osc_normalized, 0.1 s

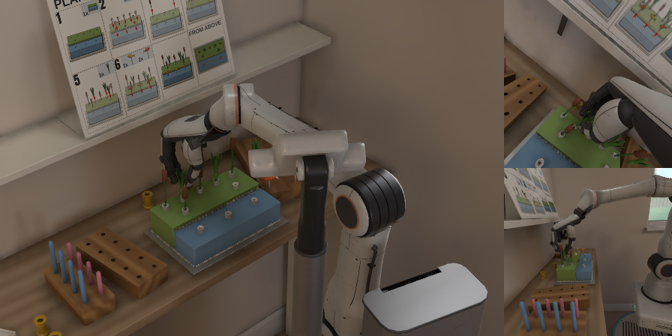R 562 142 147, 7 6 -100, 92 39 9, 12, tips 21 48 176, 34 80 178, 9 82 178, -14 60 80, -31 60 72. Base. Camera -924 670 1292, 74 -35 -58, -43 -90 0

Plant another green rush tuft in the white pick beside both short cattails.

[0.000, 0.000, 0.000, 0.000, 0.000, 0.000, 0.72, 0.000, -0.026, 0.000, 0.000, 0.034, 0.000, 0.000, 0.024, 0.000, 0.001, -0.001, 0.013, 0.001, -0.006, 0.013, 0.000, 0.000, 0.000]
